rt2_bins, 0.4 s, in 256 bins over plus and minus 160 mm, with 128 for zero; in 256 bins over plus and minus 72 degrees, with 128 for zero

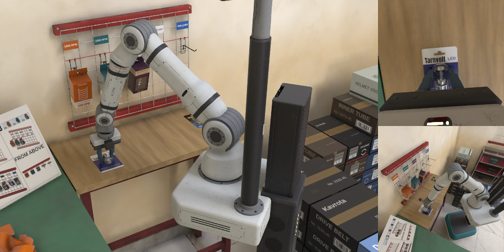R 590 -86 24, 20 -15 -97, -59 -81 1, 39. Camera -337 1201 1018, 35 -80 -48, -92 -39 -1

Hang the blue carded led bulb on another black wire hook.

0 123 119 158 128 125 129 187
